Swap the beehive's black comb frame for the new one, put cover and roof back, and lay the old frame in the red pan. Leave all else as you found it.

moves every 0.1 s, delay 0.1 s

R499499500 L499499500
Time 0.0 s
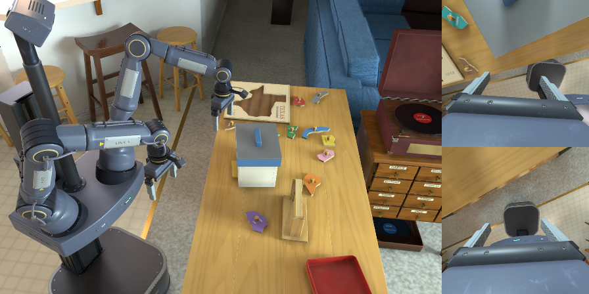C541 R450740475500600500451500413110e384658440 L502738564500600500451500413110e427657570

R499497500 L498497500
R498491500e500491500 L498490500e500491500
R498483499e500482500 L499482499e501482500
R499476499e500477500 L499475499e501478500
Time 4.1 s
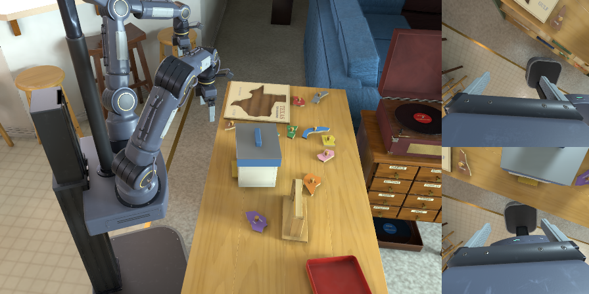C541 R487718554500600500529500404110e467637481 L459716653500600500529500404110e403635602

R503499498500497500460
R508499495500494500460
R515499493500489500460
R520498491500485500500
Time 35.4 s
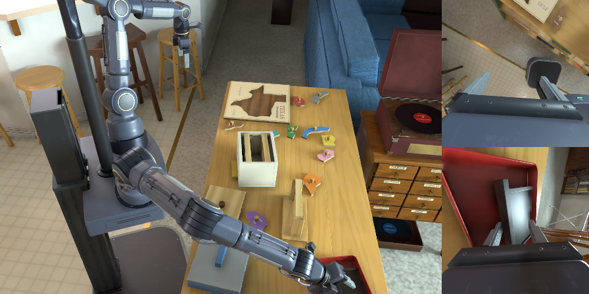C541 R593779401568573506573432507056e485698408 L459716652500600500529500404110e403635602

hold
R494496500
R489491499
R486482499
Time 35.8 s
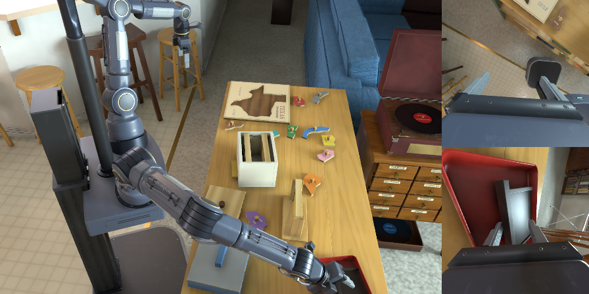C541 R591778401568573506573432507056e483696407 L459716652500600500529500404110e403635602

R487474502500500501486
R486465511500501504500
R486459522500502507500
R486459532501503511500
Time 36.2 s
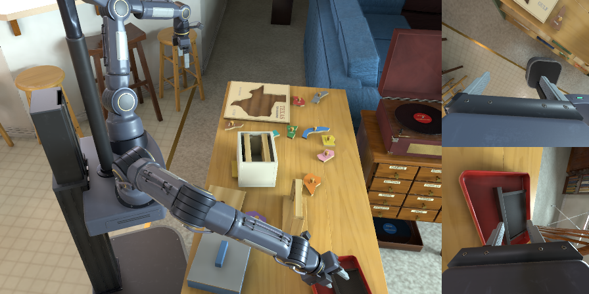C541 R585764406564577505576436506042e480680411 L459716652500600500529500404110e403635602

R487463539501504514500
R488465543500505515500
R488466544500505515500
R487468546501504516500
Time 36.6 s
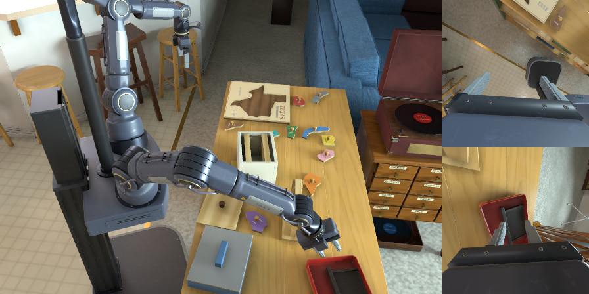C541 R581751421550587502587450500042e482666422 L459716652500600500529500404110e403635603

R486472549501504516500
R486478552500505516500
R486485553500505516500e513497526
R486490555500505516500e516502525
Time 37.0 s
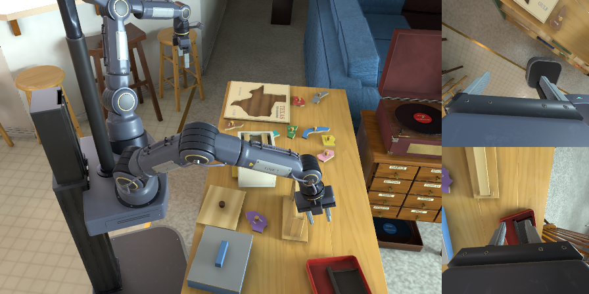C541 R575739445526597500596474493042e485657438 L459716652500600500529500404110e403635602

R486495554500505515500
R486499554501504515500
R487502548501503513500
R490506534501503509500
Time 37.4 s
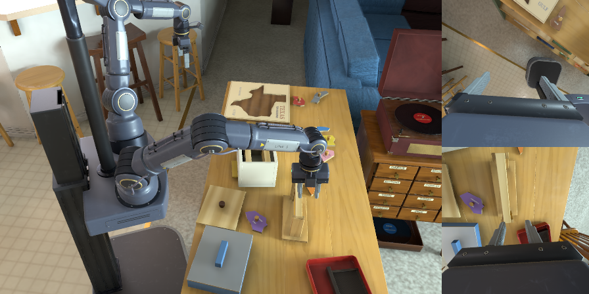C541 R570739465507600500599493487042e491659446 L459716653500600500529500404110e403635602

R494508521500502506500
R497506508
hold
hold
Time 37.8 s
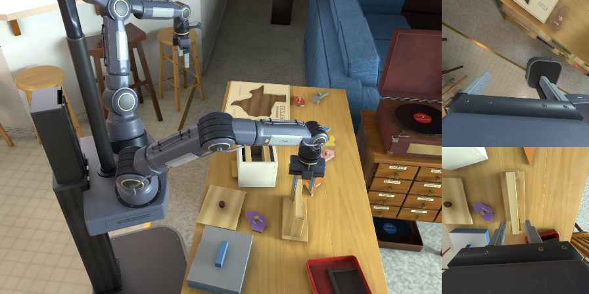C541 R568741473500600500599500485042e495662452 L459716653500600500529500404110e403635602

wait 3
R499500499
hold
hold
R499499499
hold
hold
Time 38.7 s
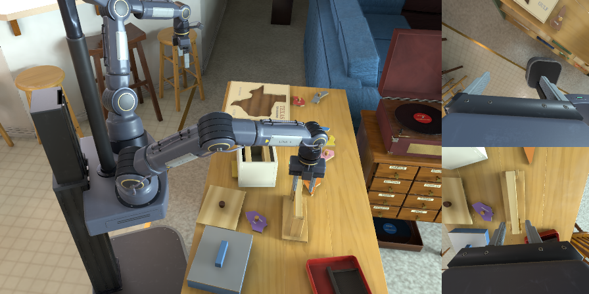C541 R568741472500600500599500485042e495662452 L459716653500600500529500404110e403635602

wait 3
R499506503
R499513507
R499521510
R499526511
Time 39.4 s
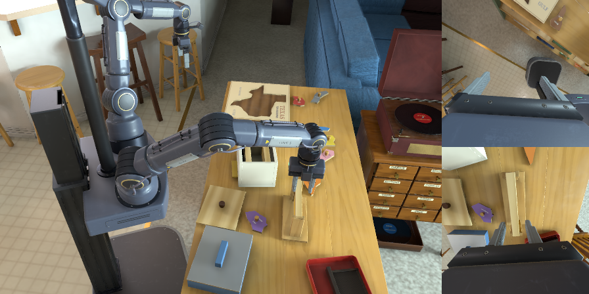C541 R568744474500600500599500485042e496663452 L459716652500600500529500404110e403635602

R499528509
R500526505
R499521502
R499516500501500500460
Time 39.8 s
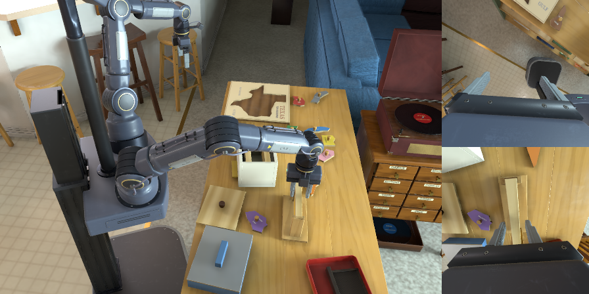C541 R568756477500600500599500485042e500667454 L459716653500600500529500404110e403635602

R499509500501500500460
R499505500500501500460
hold
R499500499500500499474
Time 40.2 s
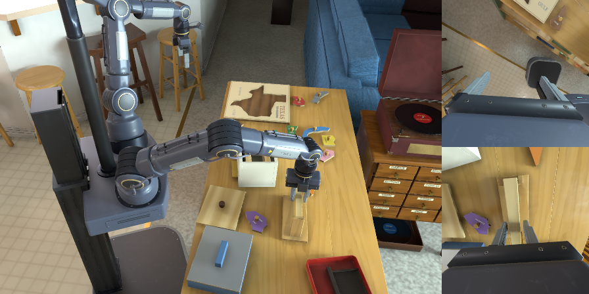C541 R568761478500600500599500484026e501669454 L459716652500600500529500404110e403635602

hold
hold
hold
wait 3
R499493500
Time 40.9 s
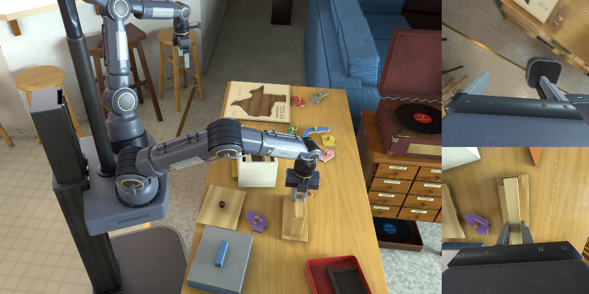C541 R568761478500600500599500484021e501669454 L459716653500600500529500404110e403635602

R499483500
R499469500
R500459500
R500450500
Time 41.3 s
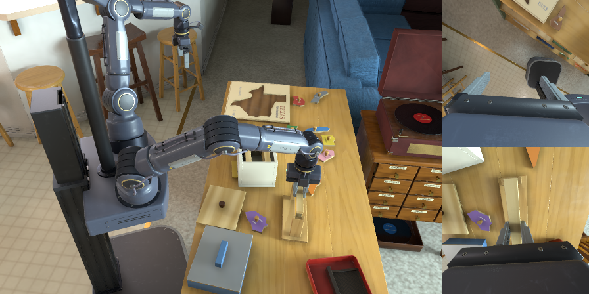C541 R568752477501600500599499484021e499666454 L459716652500600500529500404110e403635602

R499445501
R496445505
R493453512500499501500
R487467526500498501500
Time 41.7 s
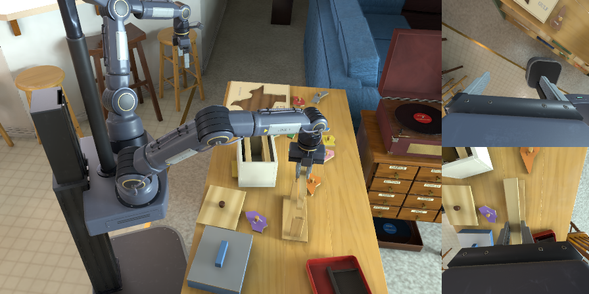C541 R567730479501600500599500484021e494659455 L459716652500600500529500404110e403635602

R480481540500497500500
R476490547500497500500
R475493549500497500500
R475496550500497500500
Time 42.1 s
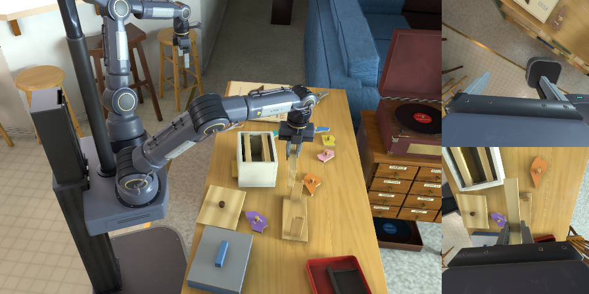C541 R559722496500600500599500488021e490653460 L459716653500600500529500404110e403635602

R474497551500497500500
R474498551501497500500e500498518
R474499551501497500500e501500520
R475499549500497500500e502501523
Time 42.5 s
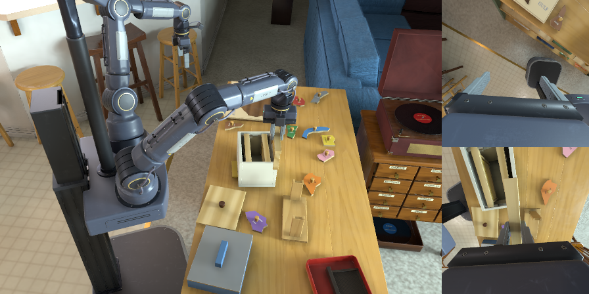C541 R548721519500600500600500493021e488651468 L459716653500600500529500404110e403635602

R475499549500496500500
R478504544
R481511537501498500500
R488515522
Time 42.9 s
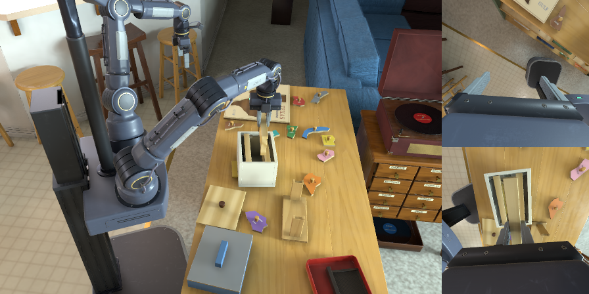C541 R539723539500600500600500497021e489651478 L459716653500600500529500404110e403635602

R494516509
R499510500500499500500
hold
R499499499
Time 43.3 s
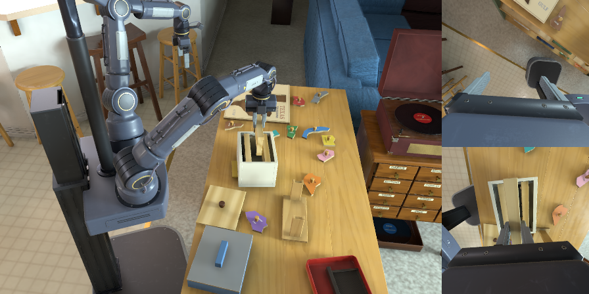C541 R537728543500600500600500499021e490653482 L459716653500600500529500404110e403635602

R499499499
hold
hold
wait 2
R499505499
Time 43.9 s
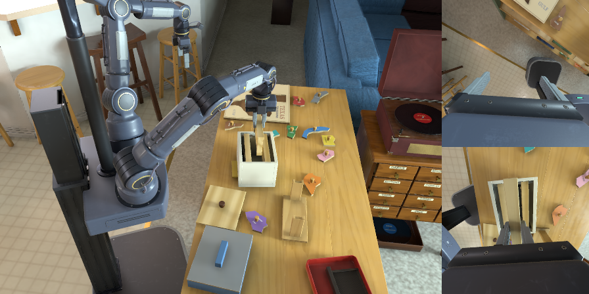C541 R537728543500600500600500499021e490653482 L459716653500600500529500404110e403635602

R499513499
R499521499501500500500
R499527499
R499531499502500500500
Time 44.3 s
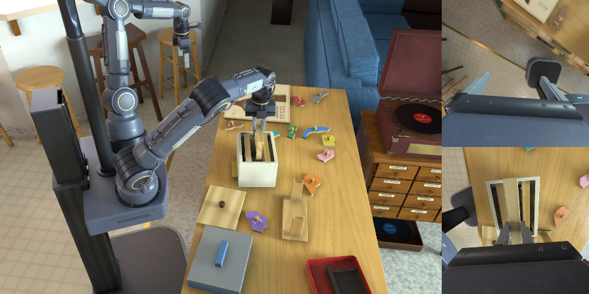C541 R537735543500600501600500499021e491654482 L459716653500600500529500404110e403635602

R499532500503500500500
R500528500
R500520499
R499515499
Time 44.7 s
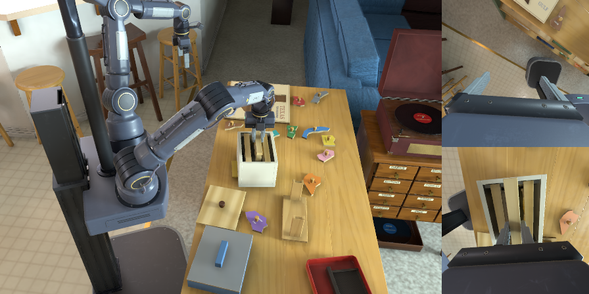C541 R537748544500600503600500499021e494658483 L459716653500600500529500404110e403635602

R499512499
R499510499
R499508499
R499506498
